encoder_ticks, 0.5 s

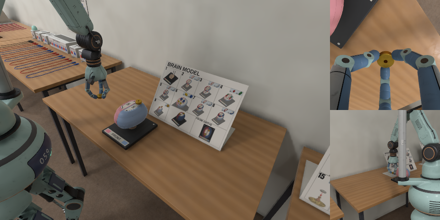R joints -47 24 127 -7 26 -93, 256 284 148, -1 1 -100, -84 55 1, 24, tips 0 -19 147, 18 11 146, -18 10 146. Torso joints 311. Base. Camera 434 -489 598, 14 80 -58, 99 -15 4
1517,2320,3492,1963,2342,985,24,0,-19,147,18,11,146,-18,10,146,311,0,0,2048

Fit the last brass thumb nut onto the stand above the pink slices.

1691,2270,3452,1991,2424,448,10,0,-8,142,5,2,140,-6,3,140,311,0,0,2048
